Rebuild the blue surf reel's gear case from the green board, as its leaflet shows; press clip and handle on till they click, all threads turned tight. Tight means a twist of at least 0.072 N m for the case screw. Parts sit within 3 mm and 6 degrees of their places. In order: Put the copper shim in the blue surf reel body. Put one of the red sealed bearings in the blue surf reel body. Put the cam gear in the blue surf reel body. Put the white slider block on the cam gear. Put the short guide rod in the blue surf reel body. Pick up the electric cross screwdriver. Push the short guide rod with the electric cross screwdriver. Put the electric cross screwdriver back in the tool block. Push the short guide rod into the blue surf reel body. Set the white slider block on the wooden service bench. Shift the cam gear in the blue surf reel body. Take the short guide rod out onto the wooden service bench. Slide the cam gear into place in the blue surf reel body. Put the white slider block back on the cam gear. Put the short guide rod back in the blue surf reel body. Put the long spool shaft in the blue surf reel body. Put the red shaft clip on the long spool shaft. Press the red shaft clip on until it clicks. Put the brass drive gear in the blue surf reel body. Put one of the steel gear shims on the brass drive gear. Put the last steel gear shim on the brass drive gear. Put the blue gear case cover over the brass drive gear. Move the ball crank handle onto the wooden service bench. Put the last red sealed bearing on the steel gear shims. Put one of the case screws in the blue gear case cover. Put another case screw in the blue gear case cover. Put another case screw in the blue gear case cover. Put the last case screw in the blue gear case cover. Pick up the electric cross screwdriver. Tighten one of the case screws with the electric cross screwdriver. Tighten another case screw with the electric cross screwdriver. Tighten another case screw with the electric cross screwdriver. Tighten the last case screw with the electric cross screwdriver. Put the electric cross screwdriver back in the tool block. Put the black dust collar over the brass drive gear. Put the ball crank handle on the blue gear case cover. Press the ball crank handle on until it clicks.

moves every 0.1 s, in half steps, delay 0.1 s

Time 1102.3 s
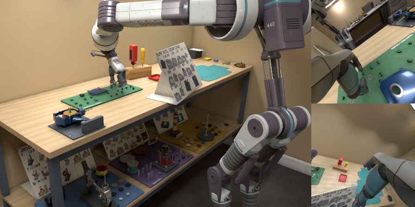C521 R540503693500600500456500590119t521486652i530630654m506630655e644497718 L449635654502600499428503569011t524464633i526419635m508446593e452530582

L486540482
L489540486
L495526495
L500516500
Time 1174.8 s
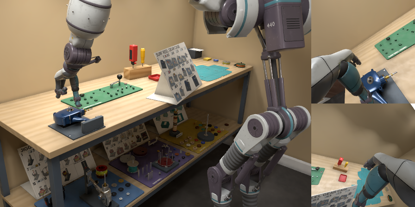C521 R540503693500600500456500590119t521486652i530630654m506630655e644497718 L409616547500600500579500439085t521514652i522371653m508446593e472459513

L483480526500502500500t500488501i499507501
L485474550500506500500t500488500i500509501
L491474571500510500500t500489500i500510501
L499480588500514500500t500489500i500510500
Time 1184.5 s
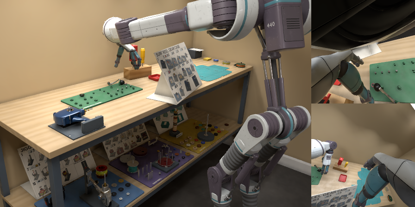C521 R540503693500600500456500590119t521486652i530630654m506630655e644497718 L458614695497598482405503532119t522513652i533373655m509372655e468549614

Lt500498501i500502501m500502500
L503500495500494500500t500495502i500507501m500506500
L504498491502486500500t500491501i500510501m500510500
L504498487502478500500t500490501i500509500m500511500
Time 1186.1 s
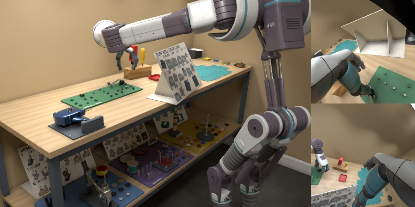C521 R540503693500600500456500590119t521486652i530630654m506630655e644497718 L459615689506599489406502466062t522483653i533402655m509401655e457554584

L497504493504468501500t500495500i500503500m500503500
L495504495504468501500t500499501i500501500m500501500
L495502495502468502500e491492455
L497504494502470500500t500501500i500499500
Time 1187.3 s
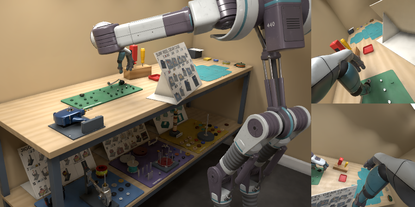C521 R540503693500600500456500590119t521486652i530630654m506630655e644497718 L457617686505600497451500413059t522482653i533402655m509403655e453550557

L494506499502468502500
L494506499503468504500
L494504501503470504500
L494504503501472504500
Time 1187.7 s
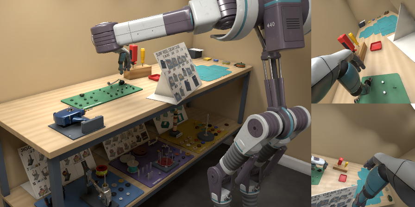C521 R540503693500600500456500590119t521486652i530630654m506630655e644497718 L456619687504600499473500404059t522482653i533402655m509403655e452548552

L493506503500472502500
L493504505500472502500
L493504505501472504500
L493504505501472504500
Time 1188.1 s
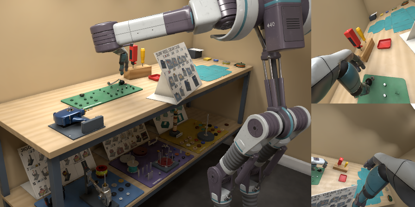C521 R540503693500600500456500590119t521486652i530630654m506630655e644497718 L454620687503600500494500400059t522482653i533402655m509403655e452547549

L495506505500474502500
L494506509500476502500e499498506
L492504512500476502500
L494502509500482502500
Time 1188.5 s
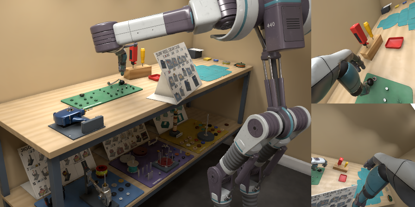C521 R540503693500600500456500590119t521486652i530630654m506630655e644497718 L452621689501600500514500401059t522482653i533402655m509403655e452548550

L497502505498490502500
hold
hold
hold
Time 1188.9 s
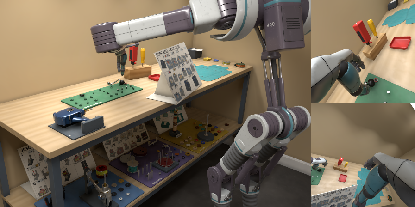C521 R540503693500600500456500590119t521486652i530630654m506630655e644497718 L451621690500600500521500402059t522482653i533402655m509403655e452548551

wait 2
L501520496506498501500t500496500i500503500m500503500
L503540493513498502500i500502500m500502500
L502552491515500503500t500499500i500501500
L501552496513500504500t500497500i500503500m501503500
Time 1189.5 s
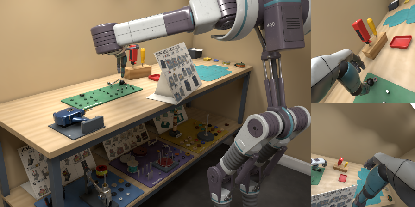C521 R540503693500600500456500590119t521486652i530630654m506630655e644497718 L452625690499600504522504402055t522479653i533404655m509404655e452550549

L500548498509500502500t500499500i500501500m500501500
L500538500t500495499i500503499m500503499
L500526500t499500500i500501500m500502500
L502516500m500501500
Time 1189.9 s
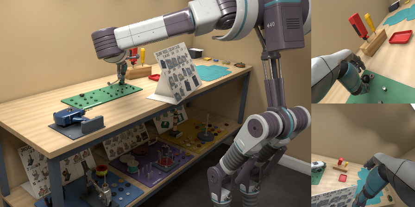C521 R540503693500600500456500590119t521486652i530630654m506630655e644497718 L451635689498599511521511403051t522477653i533406655m509406655e454554547

L500508498t500496500i500502500m500502500
Lt500499500i500501500
Lt500499500m500501500
Lt500495499i500503500m500503499
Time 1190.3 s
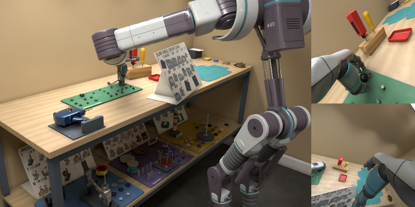C521 R540503693500600500456500590119t521486652i530630654m506630655e644497718 L452637689498599511521511403046t522475653i533408654m509409654e454555547

Lt500499500i500501500m500501500
Lt500498500
Li500501500m500500501
Lt500497500i500504500m500504500
Lt500496500m500505500
Li500504500m500505500
Lt500497500i500504500m500505500
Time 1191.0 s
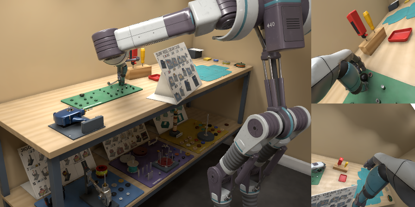C521 R540503693500600500456500590119t521486652i530630654m506630655e644497718 L452637689497599511521511403038t522471653i533412654m509413654e454555547

Lt500497500i500504500m500505500
Lt500497500i500504500m500505500
Lt500496500i500504500m500505500
Lt500501500i500504500m500505500
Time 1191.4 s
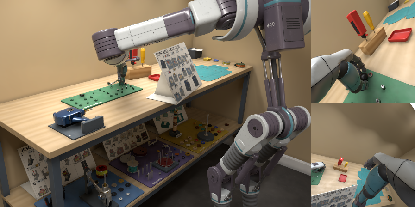C521 R540503693500600500456500590119t521486652i530630654m506630655e644497718 L452637689497599511521511403030t522468653i533417654m509419654e454555547

Li500505500m500505500
Lt500497500i500501500m500501500
Lt501489498i500502499m500502499
Lt501483496i499504498m500504497
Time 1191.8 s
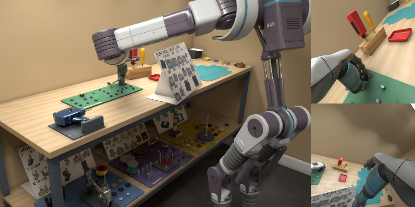C521 R540503693500600500456500590119t521486652i530630654m506630655e644497718 L452637689497599511521511403027t521469653i533421655m509424655e454555547

L500500500t501483496i499506498m500506497
Lt501484496i499508498m500508497
hold
hold
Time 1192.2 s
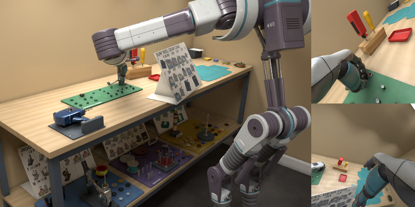C521 R540503693500600500456500590119t521486652i530630654m506630655e644497718 L452637689497599511521511403023t522465653i534420654m509423654e454555547

hold
L500498500
L500494500
L500488500
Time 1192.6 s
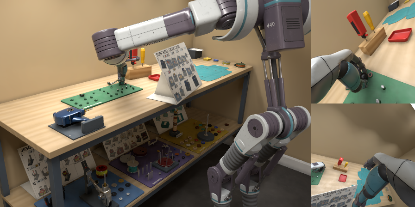C521 R540503693500600500456500590119t521486652i530630654m506630655e644497718 L452637689497599511521511403023t522465653i534420654m509423654e454555547

L500482500
L500472500
L500462500
L500452500
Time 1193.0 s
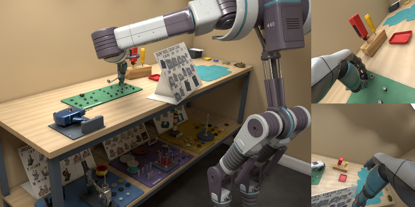C521 R540503693500600500456500590119t521486652i530630654m506630655e644497718 L452632689497599511521511403023t522465653i534420654m509423654e453553547

L502452500
L502466502
L498486500e496486503
L498498500e498492502
